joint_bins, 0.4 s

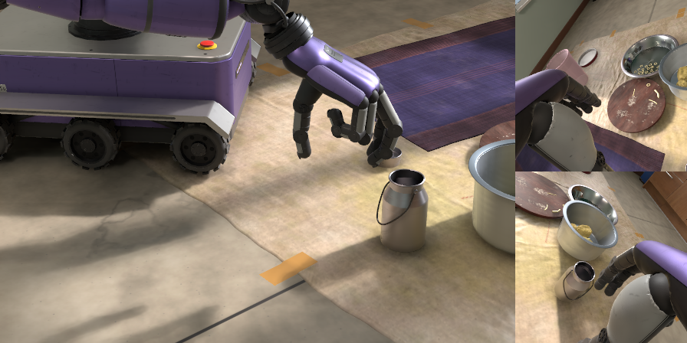R joints 2 46 -12 109 22 -49 30, 619 -536 238, -1 -1 -100, 100 0 -1, 107, tips 26 10 218, 41 142 220, 11 144 219, -17 70 115, -37 68 105. L joints 55 7 -58 98 5 -93 58, 774 -34 445, 0 0 -100, -100 0 0, 168, tips 26 18 216, 37 -182 218, 7 -183 219, -22 -184 213, -49 -181 180. Torso joints 155. Camera 676 -2007 1014, -13 86 -49, 99 14 -3

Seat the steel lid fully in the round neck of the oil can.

147 97 110 126 98 108 132 123 128 140 128 128 124 128 128 122 128 128 128 128 128 128 128 128 128 128 128 128 128 128 255 128 128 128 128 128 128 128 128 128 128 128 128 128 128 128 128
